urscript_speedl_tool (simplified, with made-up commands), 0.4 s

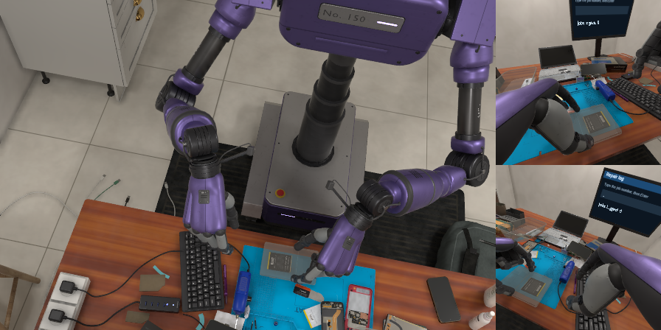R 51 1543 671, 34 94 -7, -17 -1 -98, 34, tips 26 40 217, 26 124 219, 11 76 130, -17 71 116, -37 69 104. L 277 1654 632, -53 85 7, 16 1 99, 56, tips 29 -26 218, 27 -136 220, 11 -79 109, -18 -74 99, -39 -74 89. Camera 1694, 6 85 52, 100 -7 0

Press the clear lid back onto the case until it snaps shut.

right: speedl(in_tool([0.000, 0.000, 0.000, 0.00, 0.00, 0.00]), a=5)
right: rq_move(203)
right: set_thumb([0.000, 0.000, 0.000])
right: set_index([0.000, 0.000, 0.000])
right: set_middle([0.000, 0.000, 0.000])
right: set_ring([0.000, 0.000, 0.000])
right: set_little([0.000, 0.000, 0.000])
left: speedl(in_tool([-0.009, 0.002, 0.014, 0.00, 0.00, 0.00]), a=5)
left: rq_move(194)
left: set_thumb([0.000, 0.000, 0.000])
left: set_index([0.000, 0.000, 0.000])
left: set_middle([0.000, 0.000, 0.000])
left: set_ring([0.000, 0.000, 0.000])
left: set_little([0.000, 0.000, 0.000])
